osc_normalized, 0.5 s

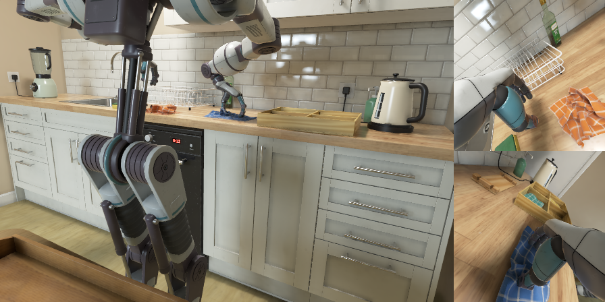R 718 85 932, 0 -1 -100, -1 -100 1, 85, tips 22 5 154, 30 111 154, 6 110 154. L 660 594 1073, 0 1 -100, -100 0 0, 45, tips 22 -25 153, 30 -91 154, 5 -91 155. Base. Camera -654 -606 1128, 86 45 -25, 47 -88 3

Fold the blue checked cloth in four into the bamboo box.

[-0.009, 0.022, 0.144, 0.000, 0.000, 0.000, -0.39, -0.003, 0.005, -0.003, 0.000, -0.004, 0.006, -0.002, 0.002, -0.005, 0.000, 0.000, 0.000, 0.000, 0.000, 0.000, 0.23, 0.000, 0.000, 0.000, 0.000, 0.000, 0.000, 0.000, 0.000, 0.000, 0.000, 0.000, 0.000]
